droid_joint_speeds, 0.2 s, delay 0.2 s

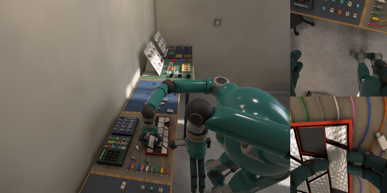R joints 119 32 -75 79 92 -91 80, 536 37 19, 1 -1 -100, 99 -11 1, 27, tips 0 -24 130, 12 20 130, -12 20 130. L joints 51 135 0 104 -44 99 -66, 368 378 266, 0 0 -100, 0 -100 0, 126, tips 0 75 145, 12 -74 147, -12 -74 147. Torso joints 350. Base. Camera 468 758 786, 9 -85 -52, -100 -5 -8

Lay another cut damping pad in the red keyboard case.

[0.00, 0.00, 0.00, 0.01, 0.00, 0.00, 0.00, 0.75, 0.000, -0.015, 0.000, 0.000, 0.013, 0.001, 0.000, 0.013, 0.002, 0.00, 0.00, 0.00, 0.00, 0.00, 0.00, 0.00, 0.00, 0.000, 0.000, 0.000, 0.000, 0.000, 0.000, 0.000, 0.000, 0.000, 0.000, 0.000, 0.000, 0.00]
